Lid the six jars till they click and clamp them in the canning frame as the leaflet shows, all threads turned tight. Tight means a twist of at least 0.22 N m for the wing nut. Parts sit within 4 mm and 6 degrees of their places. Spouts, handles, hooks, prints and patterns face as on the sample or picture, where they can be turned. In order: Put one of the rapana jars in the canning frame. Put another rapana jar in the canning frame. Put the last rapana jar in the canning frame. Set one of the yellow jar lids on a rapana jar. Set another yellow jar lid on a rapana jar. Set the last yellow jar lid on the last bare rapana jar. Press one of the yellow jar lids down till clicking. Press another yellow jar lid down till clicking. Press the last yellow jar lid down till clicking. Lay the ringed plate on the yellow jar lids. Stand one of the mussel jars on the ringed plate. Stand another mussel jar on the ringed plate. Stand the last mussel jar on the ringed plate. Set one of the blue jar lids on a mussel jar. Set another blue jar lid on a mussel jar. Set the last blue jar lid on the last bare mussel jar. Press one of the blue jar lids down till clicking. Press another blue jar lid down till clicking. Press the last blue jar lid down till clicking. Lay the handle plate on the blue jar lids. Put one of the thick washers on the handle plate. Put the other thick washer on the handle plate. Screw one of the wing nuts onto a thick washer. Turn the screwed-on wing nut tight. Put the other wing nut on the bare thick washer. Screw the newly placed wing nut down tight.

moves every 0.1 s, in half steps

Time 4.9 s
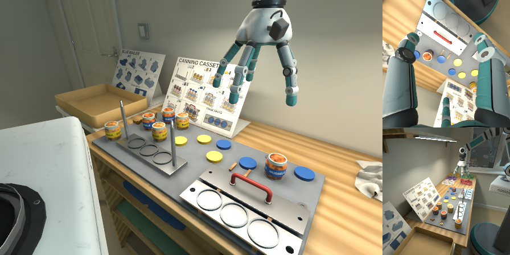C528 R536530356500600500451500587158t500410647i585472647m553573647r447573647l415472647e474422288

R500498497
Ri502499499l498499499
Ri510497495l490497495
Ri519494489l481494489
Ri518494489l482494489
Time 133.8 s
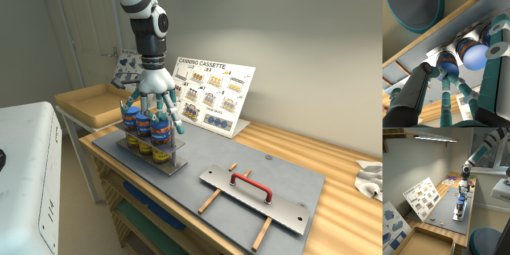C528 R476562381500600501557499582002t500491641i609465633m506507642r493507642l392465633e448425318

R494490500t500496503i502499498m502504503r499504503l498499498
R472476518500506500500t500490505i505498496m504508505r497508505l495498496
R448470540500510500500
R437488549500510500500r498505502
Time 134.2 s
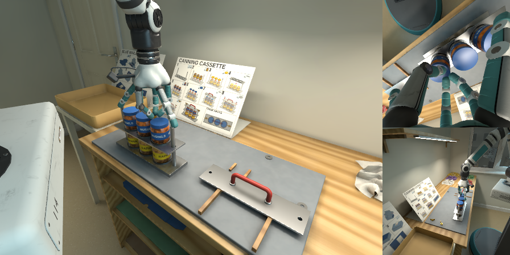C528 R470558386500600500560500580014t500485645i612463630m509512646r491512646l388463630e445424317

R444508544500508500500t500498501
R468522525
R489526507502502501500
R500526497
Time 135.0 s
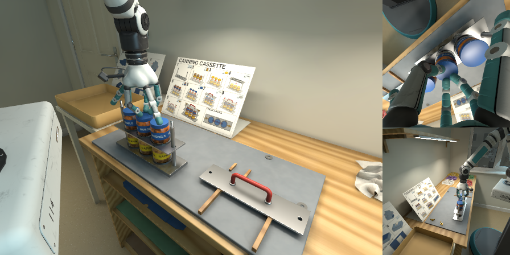C528 R462561393500600501563499577017t500483645i613463629m509513646r490514645l387463629e444427323

R501534496t500510495i496502504m494492495r506492495l504502504
R501530496t500513493i495502505m493490494r507490494l505502505
R501510498t500508497i497501503m497495497r503495497l503501503
R497486500t500495503i501499499m503505503r499504503l499499499
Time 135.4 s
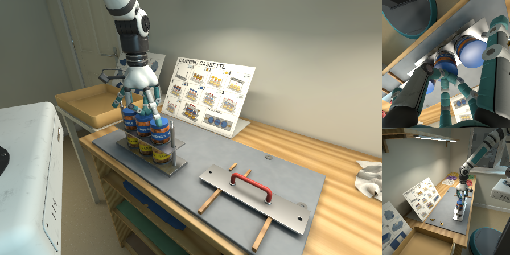C528 R462562393500600500563500577001t500492641i609465633m506506641r493506641l392465633e444427324

R470472519500504500500t500488507i504498496m506510506r496510506l496498496
R445470540501510498500m505509505r496509505
R437492546500510500500
R447512541500508500500i503499497l497499497
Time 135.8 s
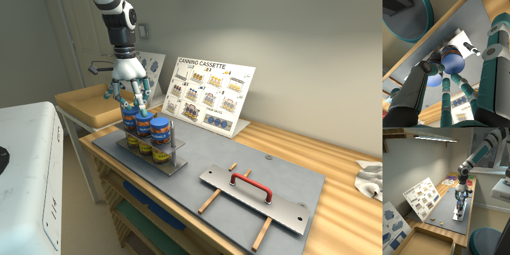C528 R451559402500600500568500573021t500481647i611464631m511515647r489515647l390464631e440427325

R469522524502506501500t500499500
R490524505
R501528496
R500536494m501501500
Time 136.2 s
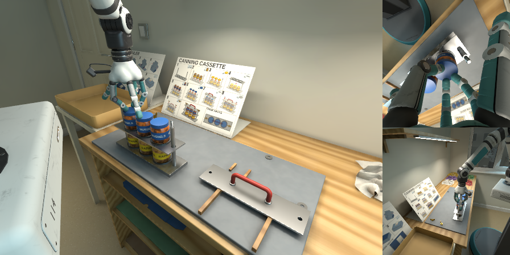C528 R449561404500600501570499572022t500481646i612463630m511515646r489515646l389463631e439429329

R500536494t500499501i502500498l498500498
Rt500498501m501501501r500501501
Ri501500499
Rt500504498i500500499m498497498r503497498l500500499
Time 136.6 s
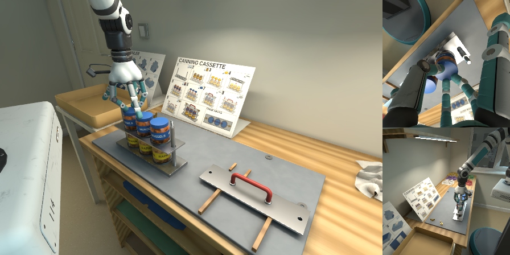C528 R449561404500600501569499572022t500481645i611464631m511515646r488515645l390464631e439430330

R500532494t500507497i500499500m496495497r504495497
R500522494t500504499i502499499m498497499r503497499l498499498
R503506497t500498501i504499496m502502501r498502501
R504494498t500492503m506506503r495506503l494498494
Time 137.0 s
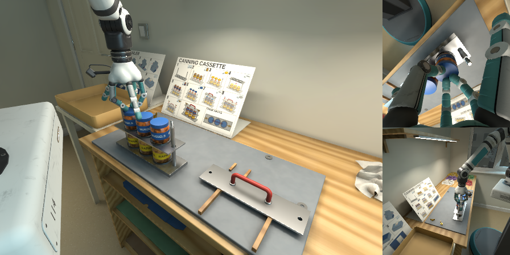C528 R448561404500600500570500572016t500484644i611464630m509513644r490513644l391464632e439430329

R505482497t500491503m506507503r495508503l496499496
R514468486t500492503m505506503r496506503l496499496
R528460476t500497501m502503501r498502501
R556464459500498500500t500500501m501501500
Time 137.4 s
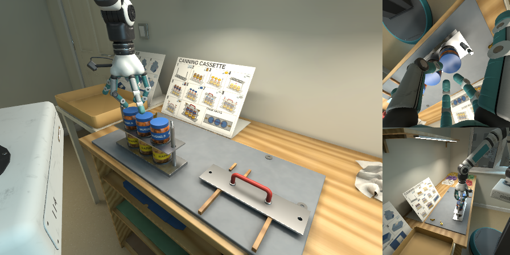C528 R453555401500600501569500572033t500475647i613463629m514520647r486520647l390464632e439427325

R583470442t500501500
R599478430500498500500
R603484425498498499500
R605488426498496499500
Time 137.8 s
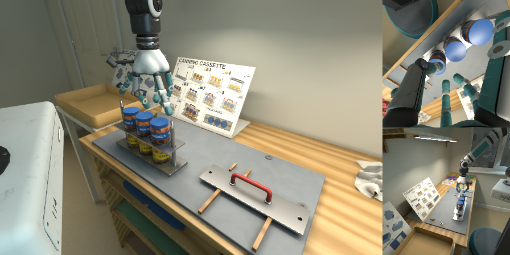C528 R474551386499600500568500573032t500476647i613463629m514520646r486519647l390464631e444423314

R605490426
R605494426500498497500
R605502426500498497500
R605510426498498499500
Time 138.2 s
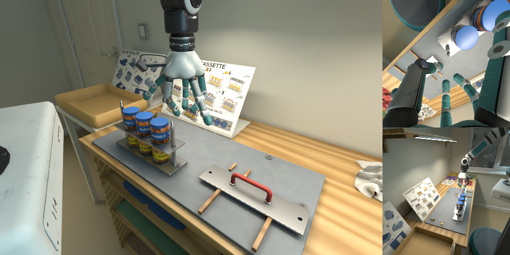C528 R497550371499600501567500575032t500476647i613463629m514520646r486519647l390464631e450422308

R605520426498498499500
R602532429
R598544431500496497500
R593558434
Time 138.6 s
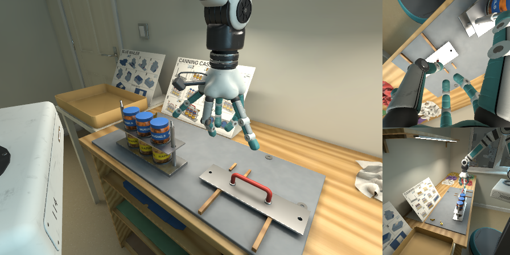C528 R519558356500600501565500576032t500476647i613463629m514520646r486519647l390464631e461425308

R589568439498498499500
R581576442498498499500
R570576449
R550560463
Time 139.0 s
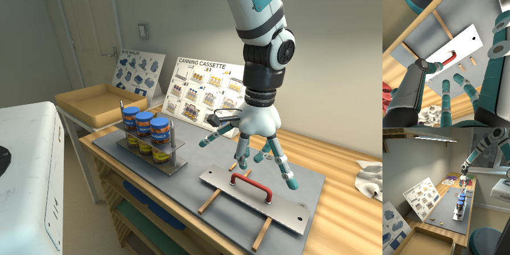C528 R536574345499600500564500577032t500476647i613463629m514520646r486519647l390464631e477433311

R529542478
R512522489
hold
hold
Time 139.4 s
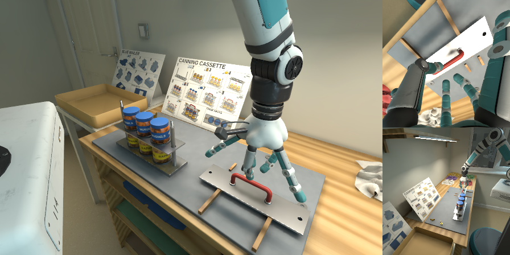C528 R539578343500600500564500577032t500476647i613463629m514520646r486519647l390464631e482437311

hold
hold
hold
R498516499
R498534499
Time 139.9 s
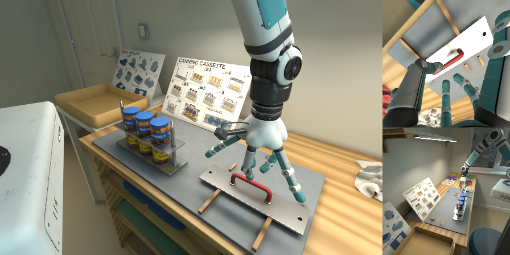C528 R538580343500600500564500577032t500476647i613463629m514520646r486519647l390464631e483437312

R498546499500498500500
R498548499
R498542499
R498530499
